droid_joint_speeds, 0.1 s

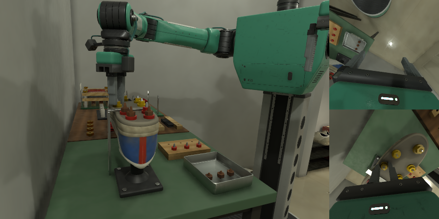R joints 97 29 -101 74 -82 84 107, 713 -182 191, 1 0 -100, -89 -46 -1, 25. L joints 116 57 -103 121 107 -91 63, 474 252 295, -1 0 -100, 0 100 0, 110. Torso joints 636. Camera 1001 299 286, -68 -70 -21, -72 69 4

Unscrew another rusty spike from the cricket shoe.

[0.10, -0.04, 0.08, -0.01, 0.09, 0.07, 0.37, 0.77, 0.00, 0.00, 0.00, 0.00, 0.00, 0.00, 0.00, 0.00, -0.001]
